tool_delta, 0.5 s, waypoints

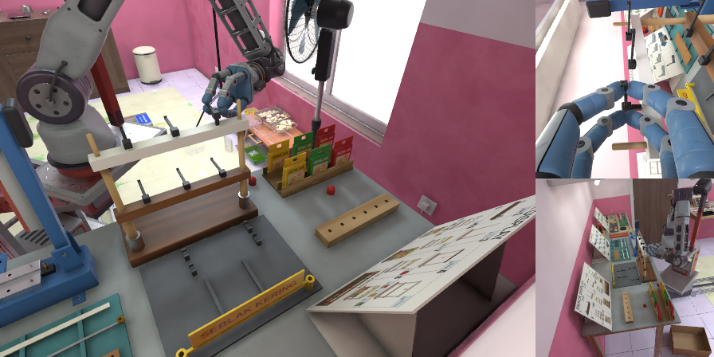R -105 268 564, -42 2 -91, 3 100 1, 0, tips 18 -6 147, 18 9 147, -18 7 146, -18 -5 146. Base. Camera 572, 1 64 77, 100 -1 0

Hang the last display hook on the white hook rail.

R500512499501500500501t500499500i500501500m500501500r500499500 B499501499
